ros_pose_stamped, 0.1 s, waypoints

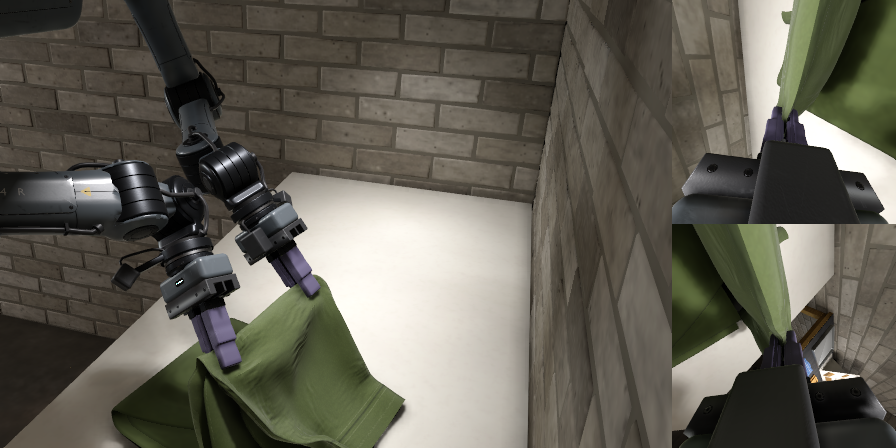R 497 -78 176, 62 -31 -72, 76 0 65, 8. L 498 115 177, 65 -1 -76, -76 0 -65, 8. Base. Camera 904 -561 658, -42 80 -43, 88 48 3
right_pose: {position: {x: 0.4970, y: -0.0782, z: 0.1755}, orientation: {x: 0.694, y: 0.616, z: 0.140, w: 0.345}}
right_gripper: {position: 0.0075}
left_pose: {position: {x: 0.4985, y: 0.1150, z: 0.1771}, orientation: {x: -0.663, y: 0.663, z: -0.249, w: 0.243}}
left_gripper: {position: 0.0077}
base: {forward: 0.0000, left: 0.0000, turn_left: 0.000}

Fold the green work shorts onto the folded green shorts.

right_pose: {position: {x: 0.4791, y: -0.0766, z: 0.1605}, orientation: {x: 0.694, y: 0.615, z: 0.139, w: 0.347}}
right_gripper: {position: 0.0053}
left_pose: {position: {x: 0.4805, y: 0.1166, z: 0.1671}, orientation: {x: -0.663, y: 0.663, z: -0.249, w: 0.245}}
left_gripper: {position: 0.0046}
base: {forward: -0.0001, left: -0.0002, turn_left: 0.001}
